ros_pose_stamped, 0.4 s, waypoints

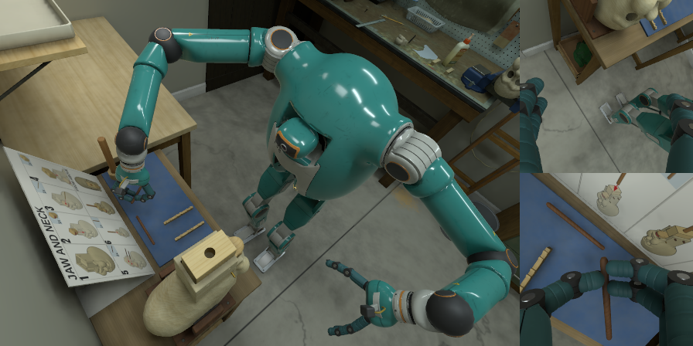R 557 -208 830, 19 7 -98, 66 -74 7, 1, tips 0 -11 130, 12 8 131, -12 8 131. L 317 361 966, 26 -53 -80, -54 -77 33, 126, tips 0 75 145, 12 -74 147, -12 -74 147. Base. Camera 639 260 1620, -49 -34 -80, -75 63 20
right_pose: {position: {x: 0.5569, y: -0.2082, z: 0.8297}, orientation: {x: 0.928, y: 0.358, z: 0.100, w: 0.002}}
right_gripper: {position: 0.0014}
right_thumb: {thumb_x: 0.0000, thumb_y: -0.0107, thumb_z: 0.1296}
right_index: {index_x: 0.0115, index_y: 0.0078, index_z: 0.1307}
right_middle: {middle_x: -0.0115, middle_y: 0.0078, middle_z: 0.1309}
left_pose: {position: {x: 0.3174, y: 0.3611, z: 0.9662}, orientation: {x: 0.918, y: -0.242, z: 0.206, w: 0.237}}
left_gripper: {position: 0.1261}
left_thumb: {thumb_x: 0.0000, thumb_y: 0.0751, thumb_z: 0.1454}
left_index: {index_x: 0.0115, index_y: -0.0741, index_z: 0.1465}
left_middle: {middle_x: -0.0115, middle_y: -0.0741, middle_z: 0.1465}
base: {forward: 0.0000, left: 0.0000, turn_left: 0.000}

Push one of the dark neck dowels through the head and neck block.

right_pose: {position: {x: 0.5508, y: -0.1851, z: 0.8678}, orientation: {x: 0.980, y: 0.146, z: 0.131, w: -0.014}}
right_gripper: {position: 0.0000}
right_thumb: {thumb_x: 0.0000, thumb_y: -0.0032, thumb_z: 0.1252}
right_index: {index_x: 0.0115, index_y: 0.0016, index_z: 0.1273}
right_middle: {middle_x: -0.0115, middle_y: 0.0021, middle_z: 0.1276}
left_pose: {position: {x: 0.3172, y: 0.3612, z: 0.9661}, orientation: {x: 0.918, y: -0.242, z: 0.206, w: 0.237}}
base: {forward: -0.0001, left: -0.0002, turn_left: 0.000}
